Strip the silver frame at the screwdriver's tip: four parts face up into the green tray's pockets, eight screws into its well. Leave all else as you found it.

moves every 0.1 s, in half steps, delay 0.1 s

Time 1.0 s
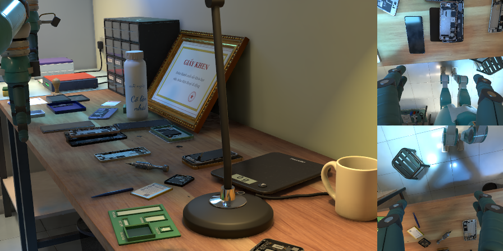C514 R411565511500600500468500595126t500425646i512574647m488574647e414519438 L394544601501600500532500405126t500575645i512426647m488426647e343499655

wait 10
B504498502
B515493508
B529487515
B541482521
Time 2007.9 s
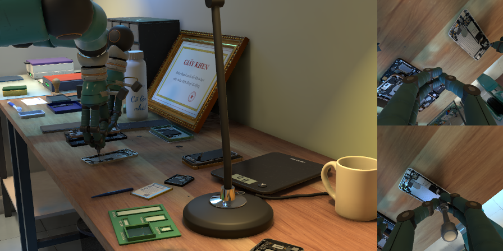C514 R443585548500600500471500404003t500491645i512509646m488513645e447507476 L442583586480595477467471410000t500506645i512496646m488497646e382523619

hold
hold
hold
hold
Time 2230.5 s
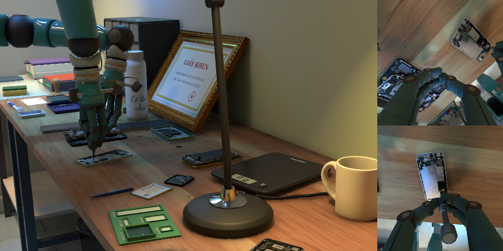C514 R439585547500600500558500418003t500491645i512509646m488513645e437479489 L442583586480595477467471410000t500506645i512496646m488497646e382523619

R500494500
R500494500t500518491i500492497m500479491
Rt500514493i500495498m500483492
R500500500
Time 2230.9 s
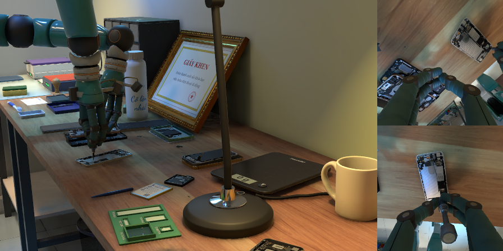C514 R439584547500600500558500418003t500491645i512509646m488513645e437478489 L443583586480595477467471410000t500506645i512496646m488497646e382523619

R502502500
R502504500
R500504500
R500504500
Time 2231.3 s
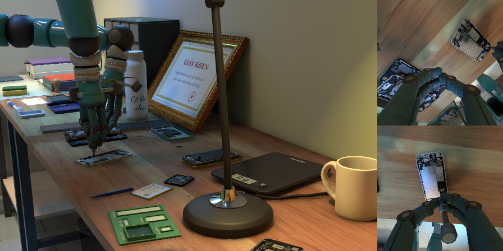C514 R439585547500600500558500418004t500490645i512509646m488513645e437479489 L443583586480595477467471410000t500506645i512496646m488497646e382523619

R500504500
hold
Rt500516493i500494498m500482492
Rt500518491i500492497m500480491
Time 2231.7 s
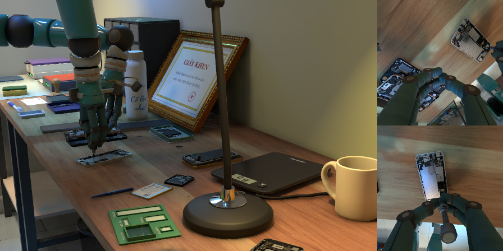C514 R439585547500600500558500418004t500490645i512509646m488513645e437479489 L442583586480595477467471410000t500506645i512496646m488497646e382523619

Rt500520489i500490496m500479490
Rt500521489m500478490
hold
hold
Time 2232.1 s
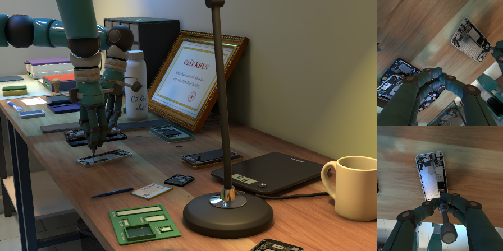C514 R439585547500600500558500418003t500491645i512509646m488513645e437479489 L442583586480595477467471410000t500506645i512496646m488497646e382523619

hold
hold
hold
hold
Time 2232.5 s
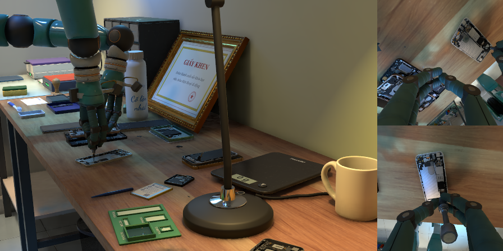C514 R439585547500600500558500418003t500491645i512509646m488513645e437479489 L442583586480595477467471410000t500506645i512496646m488497646e382523619

hold
hold
hold
R498502500500472500500e502504500
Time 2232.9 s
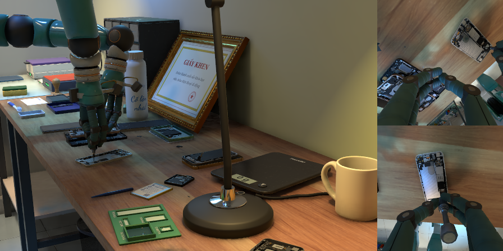C514 R439585547500600500558500418003t500491645i512509646m488513645e437479489 L442583586480595477467471410000t500506645i512496646m488497646e382523619

R498502500498440500500
R498502500498416500500
R498504500500404500500e511518490
R496504499500400500500
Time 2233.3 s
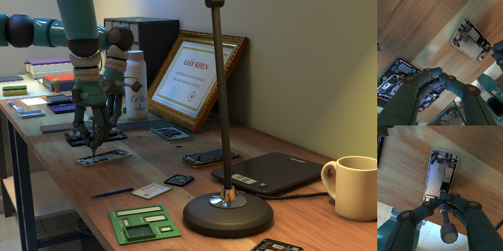C514 R439585547500600500588500453003t500491645i512509646m488513645e438481488 L443583586480595477467471410000t500506645i512496646m488497646e382523619

R495504497498398500500
R497504496498398500500e510518486
R499504496498398500500
R499504496498398500500
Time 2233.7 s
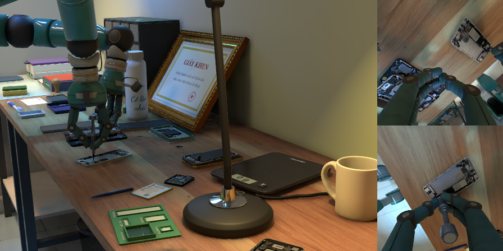C514 R438585547500600500597500525003t500491645i512509646m488513645e440484485 L442583586480595477467471410000t500506645i512496646m488497646e382523619

R499504496500406500500e508514487
R500504498500440500500
R500504498500476500500
hold
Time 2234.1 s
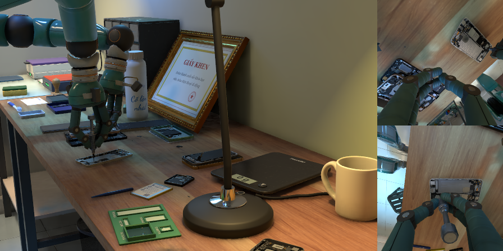C514 R438585546500600500569500573003t500491645i512509646m488513645e442487483 L442583586480595477467471410000t500506645i512496646m488497646e382523619

hold
hold
hold
hold
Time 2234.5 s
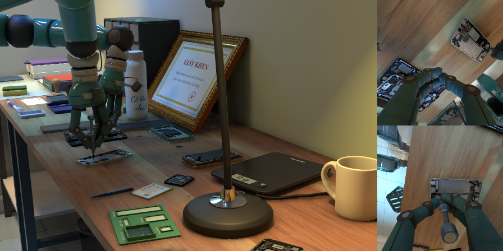C514 R438585546500600500568500573003t500491645i512509646m488513645e442487483 L442583586480595477467471410000t500506645i512496646m488497646e382523619

hold
hold
hold
hold
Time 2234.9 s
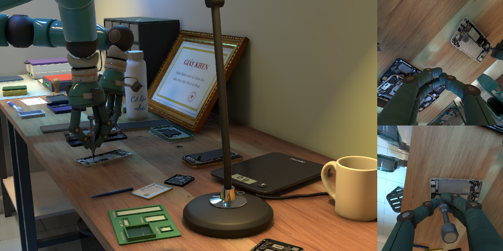C514 R438585546500600500568500573003t500491645i512509646m488513645e442487483 L442583586480595477467471410000t500506645i512496646m488497646e382523619

hold
hold
R502504500498496500500
R502504498498472500500
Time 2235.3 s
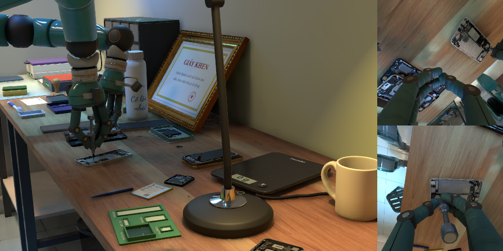C514 R438585546500600500567500574003t500491645i512509646m488513645e442487483 L442583586480595477467471410000t500506645i512496646m488497646e382523619

R500504498500444500500
R501504496500418500500e505510491
R501504496498402500500
R501504496498396500500e505512493
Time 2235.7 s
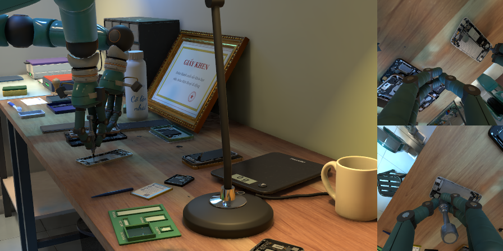C514 R438585546500600500519500598003t500491645i512509646m488513645e443489481 L442583586480595477467471410000t500506645i512496646m488497646e382523619

R501504496498396500500
R504504497500396500500
R504504497500396500500e505512491
R504504497498396500500
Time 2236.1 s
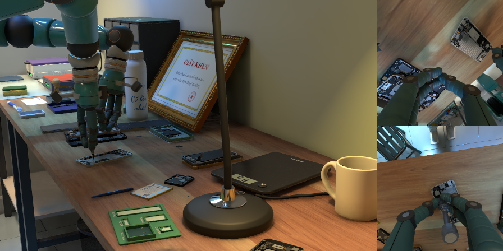C514 R439585545500600500446500584003t500491645i512509646m488513645e444492479 L442583586480595477467471410000t500506645i512496646m488497646e382523619

R502504500498402500500
R502504500500438500500
hold
R500504500500496500500
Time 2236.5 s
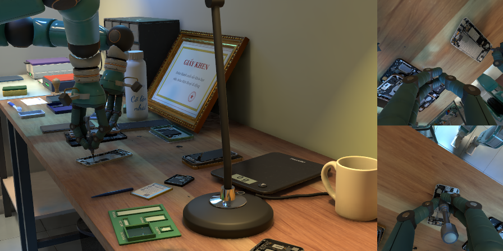C514 R439585545500600500414500550003t500491645i512509646m488513645e445494478 L442583586480595477467471410000t500506645i512496646m488497646e382523619

R498504500
Re497494507
hold
Ri500489495
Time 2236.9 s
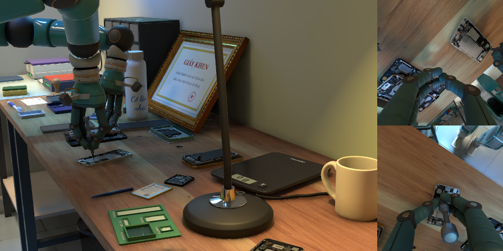C514 R439585545500600500413500550003t500491645i512509646m488513645e444493478 L442583586480595477467471410000t500506645i512496646m488497646e382523619

hold
hold
hold
hold
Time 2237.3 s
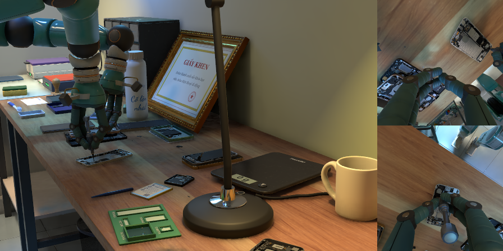C514 R439585545500600500413500550003t500491645i512509646m488513645e444493478 L442583586480595477467471410000t500506645i512496646m488497646e382523619

hold
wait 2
R500500500
R500496500
R500496500
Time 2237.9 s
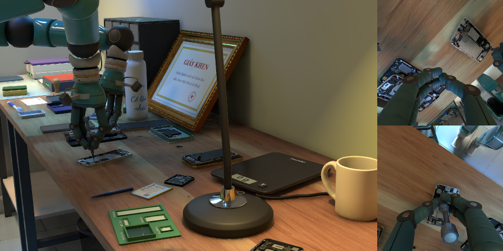C514 R439585545500600500413500550003t500491645i512509646m488513645e444493478 L442583586480595477467471410000t500506645i512496646m488497646e382523619

Rt500515493i500494498m500482492
Rt500514494i500495498
R502502502
R502504502t500514493m500483493
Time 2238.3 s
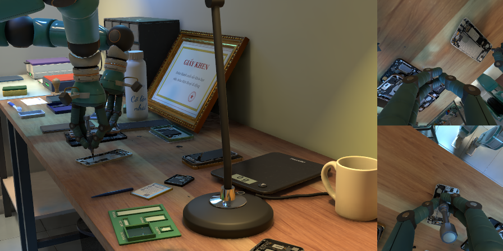C514 R439584545500600500413500550004t500490645i512509646m488513645e444493478 L443583586480595477467471410000t500506645i512496646m488497646e382523619

R500504500
R500504500
hold
R500504500t500515492i500493497m500482492
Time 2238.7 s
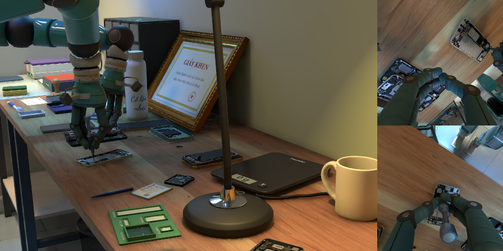C514 R439585545500600500413500550004t500490645i512509646m488513646e444493479 L442583586480595477467471410000t500506645i512496646m488497646e382523619

Rt500518491i500492496m500480491
Rt500520490i500490496m500479490
R500504498t500521489i500489495m500478489
hold
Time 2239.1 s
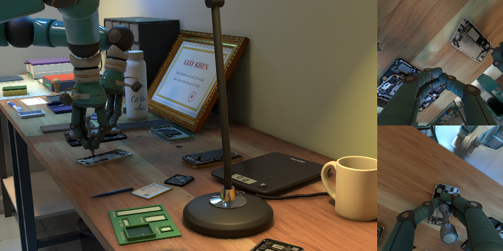C514 R439585545500600500413500550003t500491645i512509646m488513645e444493479 L442583586480595477467471410000t500506645i512496646m488497646e382523619

Rt500520489
hold
hold
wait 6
R500500500
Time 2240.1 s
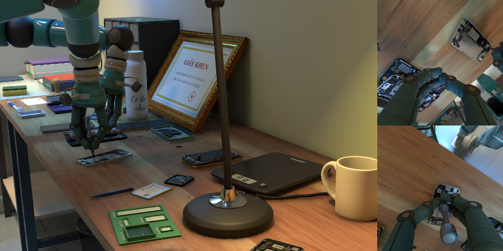C514 R439585545500600500413500550003t500491645i512509646m488513645e444493478 L442583586480595477467471410000t500506645i512496646m488497646e382523619

R500496500
R500496500
Rt500515493i500494498m500482492
Rt500514493i500495498
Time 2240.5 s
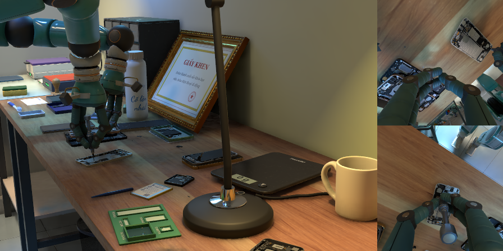C514 R439585545500600500413500550003t500491645i512509646m488513645e444493478 L443583586480595477467471410000t500506645i512496646m488497646e382523619

R500502500m500483493
R500504500
R500506500
R500504500
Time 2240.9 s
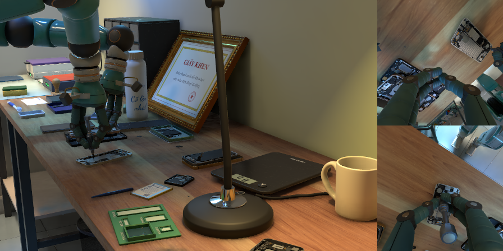C514 R439585545500600500413500550004t500490645i512509646m488513646e444493478 L443583586480595477467471410000t500506645i512496646m488497646e382523619

R500506500t500515492i500493497m500482492
Rt500518491i500492497m500480491
Rt500520490i500490496m500479490
Rt500520489i500489495m500478489
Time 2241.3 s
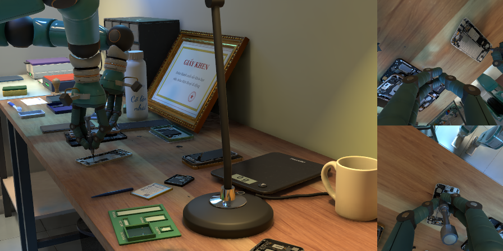C514 R439585545500600500413500550003t500491645i512509646m488513645e444493479 L442583586480595477467471410000t500506645i512496646m488497646e382523619

hold
R500504498
hold
hold
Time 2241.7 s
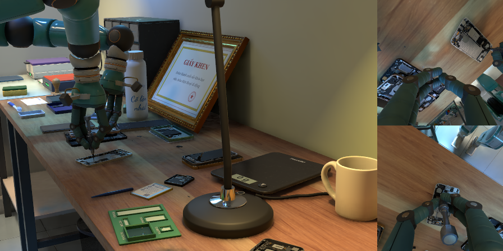C514 R439585545500600500413500550003t500491645i512509645m488513645e444493478 L442583586480595477467471410000t500506645i512496646m488497646e382523619

hold
hold
hold
hold
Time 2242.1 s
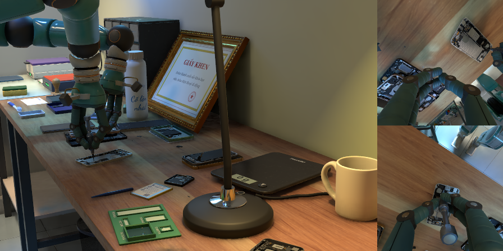C514 R439585545500600500413500550003t500491645i512509645m488513645e444493478 L442583586480595477467471410000t500506645i512496646m488497646e382523619

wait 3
R502504500498470500500
R502504500498438500500
R502504500500414500500e500506500
R502504502500402500500
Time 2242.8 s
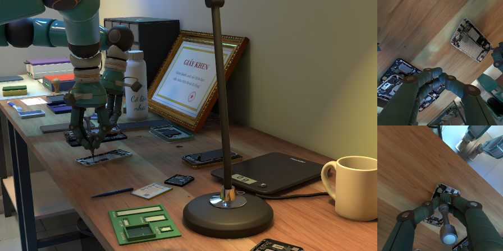C514 R439585546500600500403500523003t500491645i512509645m488513645e445494478 L442583586480595477467471410000t500506645i512496646m488497646e382523619

R502504502498396500500
R502504502498394500500e504514497
R502504502500394500500
R502504502500394500500e502512502
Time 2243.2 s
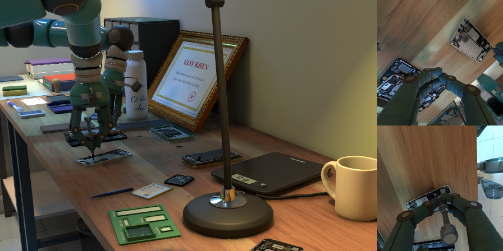C514 R440585546500600500414500450003t500491645i512509645m488513645e445497478 L442583586480595477467471410000t500506645i512496646m488497646e382523619

R502504502498394500500
R500504502498400500500e501508506
R500504502500436500500
R500504500
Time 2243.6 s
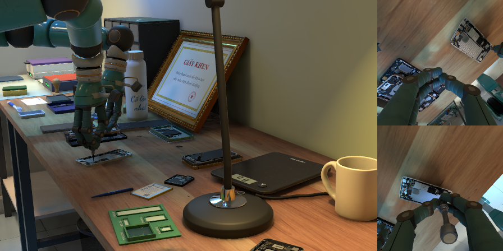C514 R440585547499600500468499405003t500491645i512509646m488513645e446498478 L442583586480595477467471410000t500506645i512496646m488497646e382523619

hold
R500504498500498500500
hold
hold
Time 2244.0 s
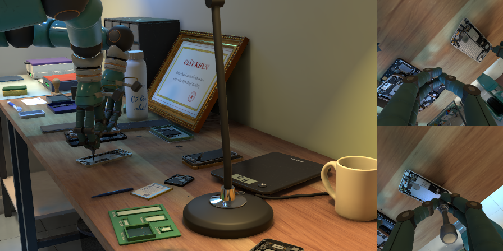C514 R440585547500600500473500404003t500491645i512509646m488513645e446498478 L442583586480595477467471410000t500506645i512496646m488497646e382523619

R500504500
hold
hold
hold
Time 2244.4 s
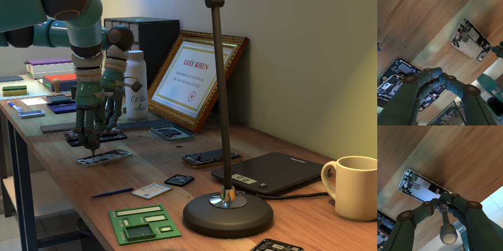C514 R440585547500600500473500404003t500491645i512509646m488513645e446498478 L442583586480595477467471410000t500506645i512496646m488497646e382523619

hold
hold
Rt500518491i500493497m500480491
Rt500519490i500491496m500479490
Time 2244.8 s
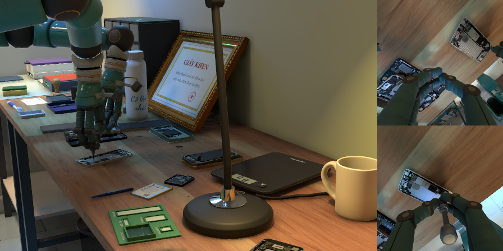C514 R440585547500600500473500404003t500491645i512509646m488513645e446498478 L442583586480595477467471410000t500506645i512496646m488497646e382523619

Rt500520489i500490496m500478489
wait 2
R500498500
R500494500
R500494500t500518491i500492497m500480491
R502496500t500514494i500495499m500483493
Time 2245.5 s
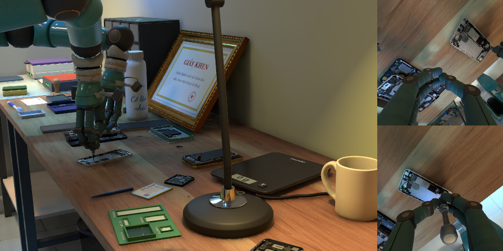C514 R440585547499600500473500404003t500491645i512509646m488513645e446498478 L443583586480595477467471410000t500506645i512496646m488497646e382523619

R502500500i500495498
R500502500
R500504500
R500504500
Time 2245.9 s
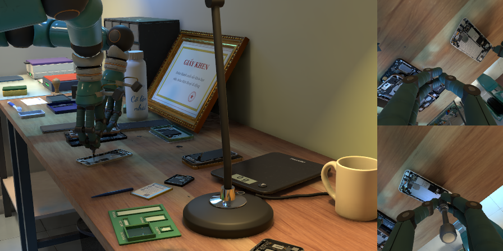C514 R440585547500600500473500404004t500490645i512509646m488513646e446498478 L443583586480595477467471410000t500506645i512496646m488497646e382523619

R500504500
R500504500
hold
Rt500516492i500494498m500482492
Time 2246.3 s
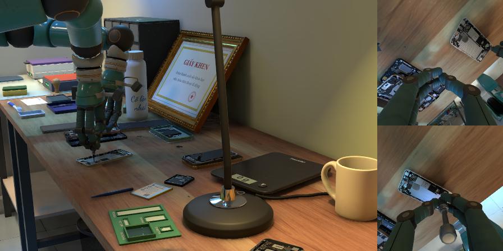C514 R440585547500600500473500404004t500490645i512509646m488513646e446499478 L442583586480595477467471410000t500506645i512496646m488497646e382523619

Rt500518491i500492497m500480491
Rt500520489i500490496m500479490
Ri500489495m500478489
Rt500521489
